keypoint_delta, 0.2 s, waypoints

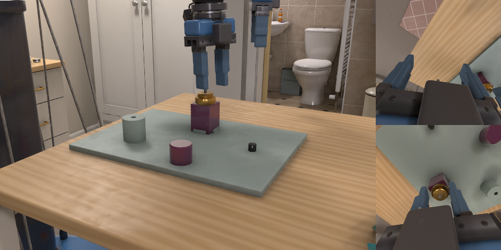R 48 165 765, 5 100 -6, -80 0 -60, 42. L 180 108 993, 0 100 0, -7 0 -100, 94. Camera 1089, 0 32 95, 100 1 0

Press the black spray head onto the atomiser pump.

R509518476513495486542495478 L500500500
